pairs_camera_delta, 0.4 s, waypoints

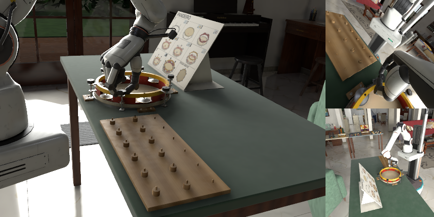R -129 -41 1057, -6 92 38, -68 24 -69, 5, tips 23 48 153, 26 84 155, 9 64 89, -15 61 79, -31 60 72. Base. Camera 426, 6 -92 -38

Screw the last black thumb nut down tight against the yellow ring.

position x=-2 y=-2 z=+3 rotation rx=-0.4 ry=+6.0 rz=+2.5 grip=-5 thumb thumb_x=+3 thumb_y=+15 thumb_z=-6 index index_x=+2 index_y=-15 index_z=-7 middle middle_x=+0 middle_y=+0 middle_z=+0 ring ring_x=+0 ring_y=+1 ring_z=+0 little little_x=+1 little_y=-1 little_z=+1 | base forward=+0 left=+0 turn_left=+0.0
